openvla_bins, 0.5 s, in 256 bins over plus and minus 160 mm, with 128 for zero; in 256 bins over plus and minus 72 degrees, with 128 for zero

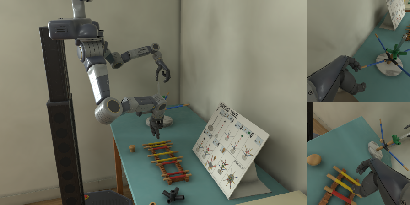R 15 177 1501, 17 95 25, -26 -20 94, 41, tips 15 19 124, 23 75 126, 7 75 126, -10 40 66, -21 40 59. L 54 -163 1964, -25 97 7, -93 -26 25, 43, tips 15 -18 125, 24 -76 125, 6 -76 125, -10 -40 66, -21 -39 60. Base. Camera 718, -3 -95 -32

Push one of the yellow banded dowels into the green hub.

128 128 128 128 128 128 84 128 133 128 128 124 127 128 125 127 128 128 128 128 128 128 128 128 128 128 128 128 114 128 128 128 128 128 128 128 128 128 128 128 128 128 128 128 128 128 128
